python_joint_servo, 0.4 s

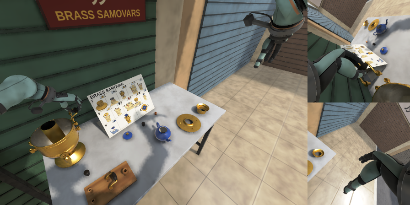R joints 123 84 -97 86 -142 120 -141, 520 -440 534, 1 0 -100, 50 -87 1, 81, tips 13 -10 103, 18 89 104, 3 90 105. L joints 66 68 -53 76 123 -65 -25, 602 312 296, 14 3 -99, -57 82 -5, 14, tips 13 -26 104, 21 -52 105, 5 -52 105. Torso joints 274. Base. Camera 131 -9 693, 77 -9 -63, -10 -99 1
right.servo_j([2.150, 1.459, -1.696, 1.495, -2.485, 2.095, -2.464])
right.gripper.move(0.081)
right.move_thumb(0.013, -0.010, 0.103)
right.move_index(0.018, 0.089, 0.104)
right.move_middle(0.003, 0.090, 0.105)
left.servo_j([1.147, 1.195, -0.926, 1.333, 2.141, -1.138, -0.430])
left.gripper.move(0.014)
left.move_thumb(0.013, -0.026, 0.104)
left.move_index(0.021, -0.052, 0.105)
left.move_middle(0.005, -0.052, 0.105)
torso.move(0.274)
base.move(0.000, 0.000, 0.000)

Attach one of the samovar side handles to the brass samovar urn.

right.servo_j([2.152, 1.463, -1.696, 1.498, -2.485, 2.097, -2.465])
left.servo_j([1.093, 1.087, -0.907, 1.176, 2.107, -1.086, -0.567])
left.gripper.move(0.000)
left.move_thumb(0.015, -0.041, 0.100)
left.move_index(0.019, -0.043, 0.102)
left.move_middle(0.005, -0.046, 0.102)
